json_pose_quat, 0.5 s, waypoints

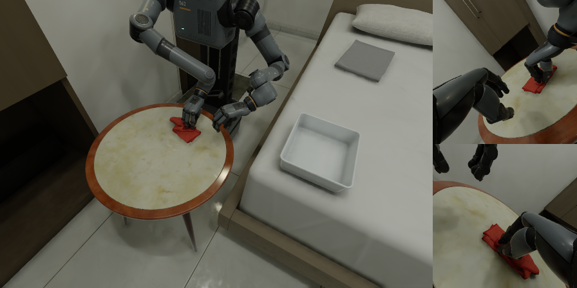R 463 182 575, 34 0 -94, 94 0 34, 0, tips 16 36 125, 24 51 125, 6 50 125, -13 48 121. L 459 331 652, 31 -27 -91, -70 59 -41, 33, tips 16 -22 123, 26 -71 125, 6 -72 125, -15 -72 121. Camera 1031 609 1285, -57 -29 -77, -49 87 3
{"right": {"position": [0.463, 0.182, 0.575], "rotation": [0.123, 0.696, 0.697, 0.121], "gripper": 0.000, "thumb": [0.016, 0.036, 0.125], "index": [0.024, 0.051, 0.125], "middle": [0.006, 0.050, 0.125], "ring": [-0.013, 0.048, 0.121]}, "left": {"position": [0.459, 0.331, 0.652], "rotation": [0.083, -0.412, 0.887, -0.192], "gripper": 0.033, "thumb": [0.016, -0.022, 0.123], "index": [0.026, -0.071, 0.125], "middle": [0.006, -0.072, 0.125], "ring": [-0.015, -0.072, 0.121]}}

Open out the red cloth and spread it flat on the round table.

{"right": {"position": [0.464, 0.174, 0.595], "thumb": [0.019, 0.061, 0.115], "index": [0.023, 0.035, 0.118], "middle": [0.006, 0.043, 0.121], "ring": [-0.013, 0.047, 0.121]}, "left": {"gripper": 0.034}}
